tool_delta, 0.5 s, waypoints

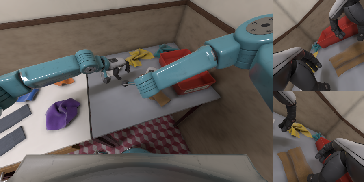R 66 438 338, 4 98 21, 37 -21 90, 45, tips 15 17 124, 21 77 125, 4 78 125. L -71 438 393, 17 98 12, -64 21 -74, 46, tips 15 -17 124, 21 -77 125, 4 -78 125. Base. Head 0 57. Camera 553, 0 84 54, 100 0 0

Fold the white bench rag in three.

R536513500495509467494t500504499i500497499m500497500 L473543488508493473493t500497500i500504499m500504499 B500500500
